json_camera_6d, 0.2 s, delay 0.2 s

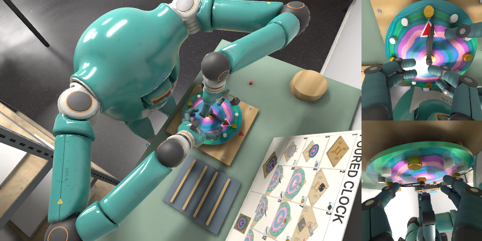R 87 0 739, 49 -37 79, -81 -53 25, 87, tips 0 -55 145, 12 51 147, -12 48 146. L 114 -47 745, 12 37 92, -61 76 -23, 20, tips 0 20 129, 12 -18 131, -12 -16 130. Base. Camera 1594, -10 -42 -90
{"right": {"position": [0.087, 0.000, 0.739], "rotation": [-0.323, 0.766, 0.556, -0.812, -0.526, 0.254], "gripper": 0.087, "thumb": [0.000, -0.055, 0.145], "index": [0.012, 0.051, 0.147], "middle": [-0.012, 0.048, 0.146]}, "left": {"position": [0.114, -0.047, 0.745], "rotation": [0.781, 0.539, -0.317, -0.614, 0.756, -0.228], "gripper": 0.020, "thumb": [0.000, 0.020, 0.129], "index": [0.012, -0.018, 0.131], "middle": [-0.012, -0.016, 0.130]}, "base": [0.000, 0.000, 0.000]}

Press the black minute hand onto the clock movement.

{"right": {"position": [0.086, -0.005, 0.730], "rotation": [-0.322, 0.772, 0.548, -0.813, -0.522, 0.257], "gripper": 0.074, "thumb": [0.000, -0.048, 0.145], "index": [0.012, 0.043, 0.147], "middle": [-0.012, 0.039, 0.146]}, "left": {"position": [0.177, -0.104, 0.759], "rotation": [0.805, 0.507, -0.308, -0.585, 0.764, -0.273], "gripper": 0.019, "thumb": [0.000, 0.019, 0.129], "index": [0.012, -0.017, 0.131], "middle": [-0.012, -0.017, 0.130]}, "base": [0.000, 0.000, 0.000]}
